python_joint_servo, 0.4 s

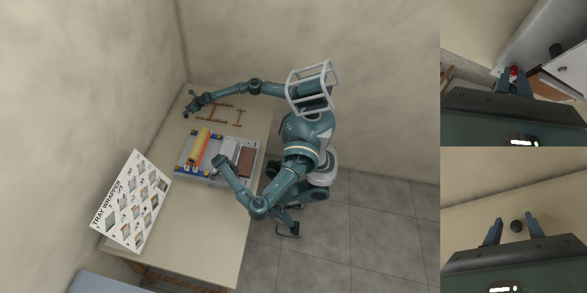R joints 89 12 -106 39 -110 36 45, 791 -167 63, 76 1 -65, 0 -100 -2, 48. L joints 88 67 -89 112 -67 99 -111, 332 276 64, -40 -17 -90, 39 -92 0, 16. Torso joints 287. Base. Camera 155 1038 1334, 20 -59 -78, -96 -27 -5
right.servo_j([1.549, 0.218, -1.847, 0.673, -1.919, 0.632, 0.777])
right.gripper.move(0.048)
left.servo_j([1.532, 1.174, -1.560, 1.951, -1.173, 1.722, -1.936])
left.gripper.move(0.016)
torso.move(0.287)
base.move(0.000, 0.000, 0.000)

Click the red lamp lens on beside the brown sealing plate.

right.servo_j([1.545, 0.208, -1.843, 0.653, -1.909, 0.632, 0.760])
left.servo_j([1.486, 1.167, -1.577, 1.934, -1.211, 1.682, -1.963])
left.gripper.move(0.009)
